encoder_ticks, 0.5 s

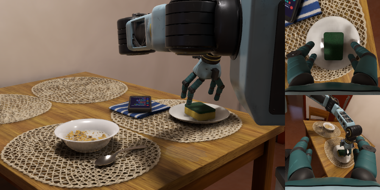R joints 37 42 -19 113 116 -78 23, 421 -74 309, -8 95 -31, 91 20 36, 112, tips 19 -66 131, 19 66 131, -19 66 131, -19 -66 131. L joints 78 28 -86 84 -119 84 -8, 585 140 82, 30 14 -94, 43 -90 0, 89, tips 19 53 132, 19 -52 131, -19 -52 131, -19 52 131. Torso joints 634. Camera -648 321 441, 96 1 -28, 1 -100 0
2467,2523,1836,3328,3370,1161,2306,112,19,-66,131,19,66,131,-19,66,131,-19,-66,131,2937,2371,1071,2999,690,3005,1960,89,19,53,132,19,-52,131,-19,-52,131,-19,52,131,634

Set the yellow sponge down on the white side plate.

2468,2522,1835,3327,3370,1161,2306,112,19,-66,131,19,66,131,-19,66,131,-19,-66,131,2975,2466,1104,3192,733,3100,2026,100,19,58,132,19,-58,131,-19,-58,131,-19,58,131,634
